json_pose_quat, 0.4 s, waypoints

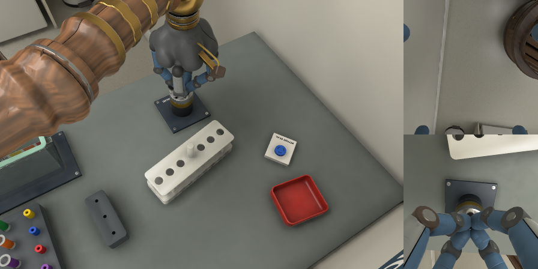R 635 -141 124, 0 -1 -100, -99 10 0, 4, tips 0 -12 175, 12 0 175, 0 12 175, -13 -1 175. L 467 357 109, 0 -1 -100, 0 -100 1, 195, tips 0 110 179, 110 0 179, 0 -110 179, -110 0 179. Base. Camera 688 -595 688, -1 50 -86, 100 6 2
{"right": {"position": [0.635, -0.141, 0.124], "rotation": [0.003, 0.670, -0.743, 0.002], "gripper": 0.004, "thumb": [0.000, -0.012, 0.175], "index": [0.012, 0.000, 0.175], "middle": [0.000, 0.012, 0.175], "ring": [-0.013, -0.001, 0.175]}, "left": {"position": [0.467, 0.357, 0.109], "rotation": [0.003, 1.000, 0.000, 0.000], "gripper": 0.195, "thumb": [0.000, 0.110, 0.179], "index": [0.110, 0.000, 0.179], "middle": [0.000, -0.110, 0.179], "ring": [-0.110, 0.000, 0.179]}, "base": [0.000, 0.000, 0.000]}

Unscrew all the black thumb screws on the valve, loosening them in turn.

{"right": {"position": [0.636, -0.140, 0.121], "rotation": [0.000, 0.900, -0.436, 0.003], "gripper": 0.000, "thumb": [0.000, -0.008, 0.173], "index": [0.003, 0.000, 0.170], "middle": [0.000, 0.002, 0.169], "ring": [-0.003, 0.000, 0.170]}, "left": {"position": [0.467, 0.357, 0.110], "rotation": [0.002, 1.000, 0.000, 0.000]}}
